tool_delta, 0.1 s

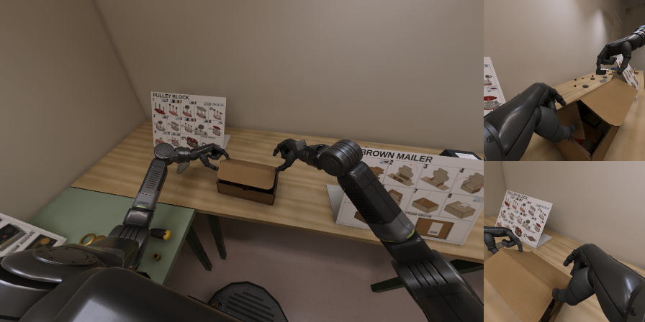R 125 407 411, -48 86 16, -2 -19 98, 33, tips 15 13 125, 15 80 125, 6 43 74, -10 40 66, -22 39 59. L -81 482 473, 73 66 -18, -58 45 -68, 27, tips 15 -19 124, 15 -77 126, 6 -43 72, -9 -41 64, -21 -39 58. Base. Head 18 44. Camera 612, 0 70 71, 100 0 0

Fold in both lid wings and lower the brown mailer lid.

R501500501501499501501t500500500i500500500m500500499r500500499l500500500 L500500500500500500508t500505501i499496499m500500502r500501501l500500501 B500500500
